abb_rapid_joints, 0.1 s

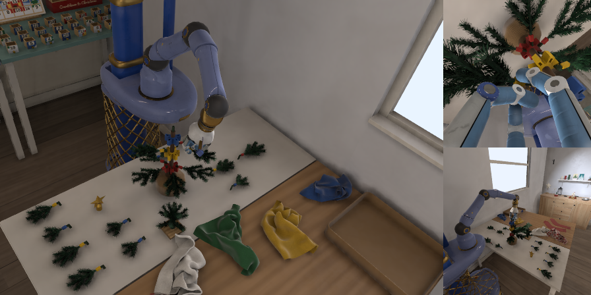R joints -1 43 -31 70 10 86 137, 521 -172 250, -30 -6 -95, -91 -27 31, 10, tips 0 20 120, 9 1 147, -10 2 148. Torso joints 522. Base. Camera 1249 -849 1211, -48 55 -68, 67 74 13
MoveAbsJ [-1.5,43.2,-31.2,70.5,10.2,86.0,136.9], vmax, fine, tool0;
g_MoveTo 10.2;
Set_thumb [0.0,19.8,119.6];
Set_index [9.3,1.5,146.8];
Set_middle [-9.9,2.1,147.8];
Set_torso [522.1];
Set_base [0.0,0.0,0.0];

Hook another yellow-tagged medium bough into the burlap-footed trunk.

MoveAbsJ [3.5,49.4,-33.1,58.0,13.8,96.2,146.0], vmax, fine, tool0;
g_MoveTo 9.6;
Set_index [-9.8,-1.7,136.4];
Set_middle [8.4,-0.5,138.5];
Set_base [0.0,0.1,0.0];
